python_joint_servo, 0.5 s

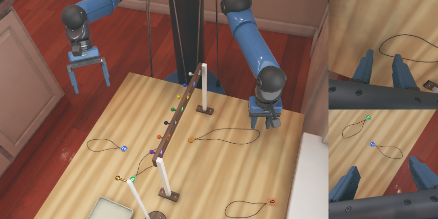R joints -6 5 109 11 -84 149, 560 -125 984, 48 23 -85, 60 -79 12, 94. L joints 29 14 75 0 -89 165, 467 431 824, 0 0 -100, 24 -97 0, 38. Torso joints 768. Base. Camera 1087 401 1701, -54 -28 -79, -32 94 -12
right.servo_j([-0.103, 0.093, 1.909, 0.187, -1.470, 2.592])
right.gripper.move(0.094)
left.servo_j([0.509, 0.249, 1.306, 0.001, -1.555, 2.872])
left.gripper.move(0.038)
torso.move(0.768)
base.move(0.000, 0.000, 0.000)

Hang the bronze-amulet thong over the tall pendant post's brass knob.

left.servo_j([0.507, 0.251, 1.236, 0.000, -1.485, 2.875])
